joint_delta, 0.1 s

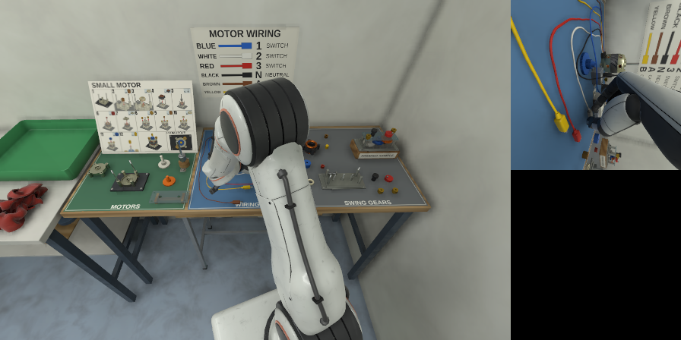R joints -7 29 119 -114 57 67, 630 -138 23, -7 -75 -65, 99 -13 4, 5, tips 21 48 177, 22 86 178, 9 61 105, -14 57 94, -30 56 84. Torso joints 500. Base. Camera 17 129 717, 64 -24 -73, -35 -94 0

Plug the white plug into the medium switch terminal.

R501494503502497495500t499500500i500500500m500499500r500500500l500500500 B500500500
